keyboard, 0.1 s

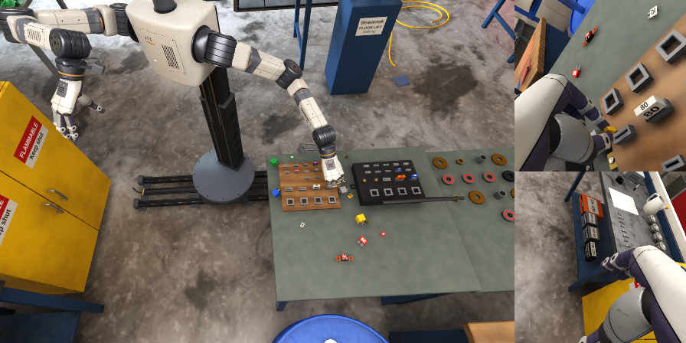R -539 639 554, 0 100 0, -46 0 -89, 96, tips 15 -12 123, 21 106 124, 4 106 125, -13 107 122, -28 104 102. L 274 1079 563, 27 96 -6, -7 8 99, 0, tips 15 -38 124, 16 -53 125, 6 -44 68, -9 -40 60, -21 -39 55. Base. Camera 2019, -3 86 50, 100 4 0

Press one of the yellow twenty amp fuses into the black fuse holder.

L> r1 middle 0 0 -1
